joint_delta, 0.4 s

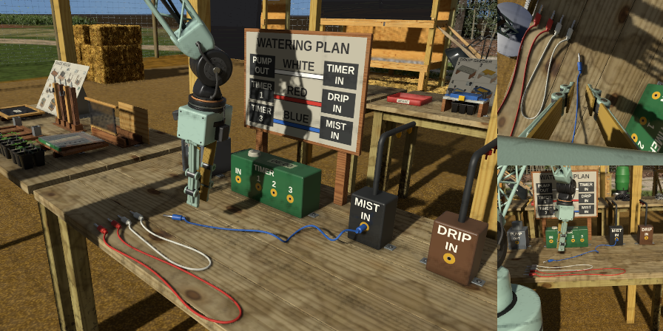R joints 70 45 99 11 40 -132, 336 -720 89, 9 11 -99, 80 -60 1, 31. Torso joints 147. Base. Camera -683 -699 538, 93 -14 -34, -14 -99 1

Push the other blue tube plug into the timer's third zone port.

R466502533499482430500 B500500500
